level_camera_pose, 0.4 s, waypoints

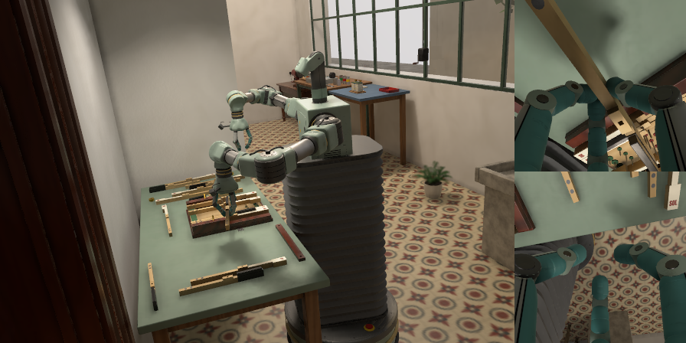R -145 550 2086, 0 100 0, 45 0 89, 32, tips 0 -24 147, 20 12 147, -21 12 146. L -188 648 1501, -3 100 -2, -100 -4 -6, 7, tips 0 15 146, 5 -8 143, -6 -8 143. Base. Camera 771, -4 31 95, 99 12 0
R464638772500600500545500589032t500500500i500500500m500500500 L453662625497600498400496494007t500500500i500500500m500500500 B500500500

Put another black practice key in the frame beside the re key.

L448662640495600500414495551000t500480489i486513489m515513488
